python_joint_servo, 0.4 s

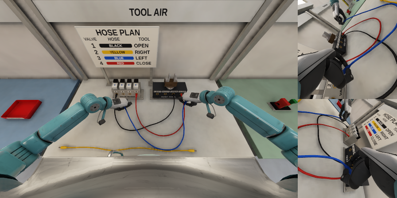R joints 22 52 -37 111 59 -49 -28, 437 -222 110, 21 -4 -98, 49 87 7, 2, tips 18 34 106, 19 58 107, 7 45 62. L joints 18 42 -39 112 47 -50 -26, 419 154 84, 24 1 -97, -43 90 -9, 0, tips 19 -39 105, 18 -62 107, 7 -45 62. Torso joints 410. Base. Head 0 55. Camera 109 0 635, 57 0 -82, 0 -100 0
right.servo_j([0.382, 0.913, -0.650, 1.929, 1.032, -0.854, -0.485])
right.gripper.move(0.002)
right.move_thumb(0.018, 0.034, 0.106)
right.move_index(0.019, 0.058, 0.107)
right.move_middle(0.007, 0.045, 0.062)
left.servo_j([0.323, 0.738, -0.687, 1.953, 0.824, -0.876, -0.456])
left.gripper.move(0.000)
left.move_thumb(0.019, -0.039, 0.105)
left.move_index(0.018, -0.062, 0.107)
left.move_middle(0.007, -0.045, 0.062)
torso.move(0.410)
base.move(0.000, 0.000, 0.000)
head.move(0.001, 0.969)

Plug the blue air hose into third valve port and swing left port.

right.servo_j([0.582, 0.646, -0.818, 1.681, 1.170, -0.920, -0.828])
right.gripper.move(0.000)
right.move_thumb(0.019, 0.043, 0.102)
right.move_index(0.020, 0.050, 0.103)
right.move_middle(0.007, 0.045, 0.063)
left.servo_j([0.529, 0.682, -0.792, 1.653, 1.242, -0.877, -0.955])
left.move_thumb(0.020, -0.052, 0.097)
left.move_index(0.021, -0.048, 0.099)
